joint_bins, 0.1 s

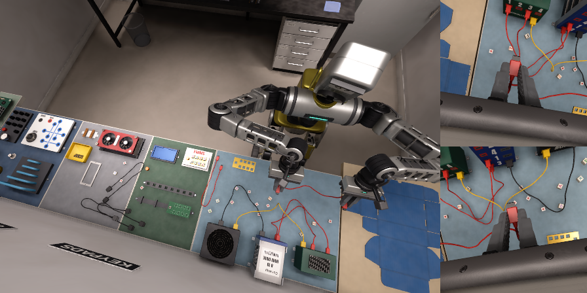R joints 122 38 -91 111 95 -91 73, 440 -122 1141, 44 0 -90, 0 -100 0, 14. L joints 114 39 -81 112 91 -97 73, 441 125 1141, 45 0 -89, 0 -100 0, 14. Torso joints 394. Base. Camera 598 -275 1935, -32 -12 -94, -23 97 -5

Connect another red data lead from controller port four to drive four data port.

121 122 124 121 121 133 127 1 121 128 124 126 120 134 126 0 128 128 128 128
